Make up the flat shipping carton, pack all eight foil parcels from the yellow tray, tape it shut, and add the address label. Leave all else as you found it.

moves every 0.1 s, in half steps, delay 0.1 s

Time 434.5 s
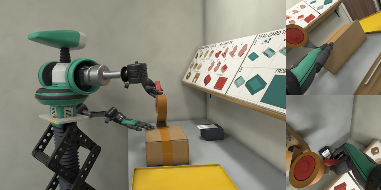C509 R521560612575547453513559579017t508527624i522556625m504561625r488553620l471557609e494520534 L488615580538592486415540534030t555396574i527357597m504347602r482355598l460377586e385585651

R501502521
R502502516 Li500504505r500501500
R502502510t512534487l501498499
R502504506500500500500 Lr500501501
R504508505491500499500t513535487 Li500503504r500502502
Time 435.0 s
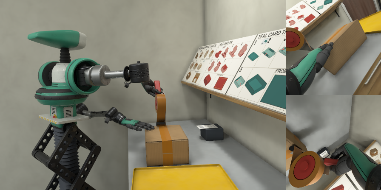C509 R521560616575546452513560579017t509527624i521556625m504561625r488553620l471556609e496520538 L488615580538592486415540534030t555396574i527356597m504347602r482355597l460377586e385586652

R506510504485500499500 Li500503503
R506508504483500500500 Li500504504
R504508505481500501500t512533487i499487495m500493497l501498500 Lr500502503
R505508507481500501500 L500518504r500503503
R504508511480500499500i499484494r500496498l501500500 Lr500502502
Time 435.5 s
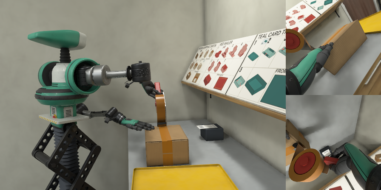C509 R521561617575537445514573567017t514529624i522560626m504562626r488553620l471555609e498520547 L488614580538591485415541534029t555396574i527357598m504347603r482356598l460377586e385586652

R504508511480500499500e505494537 Li500503502r500501501
R504506509487498499500t507530488i498481493l501502500e503494525 Li500503502m501509510r500501502
Re501498508 Li500503501
Li500502501m500509509r500501501
Li500502500r500501500
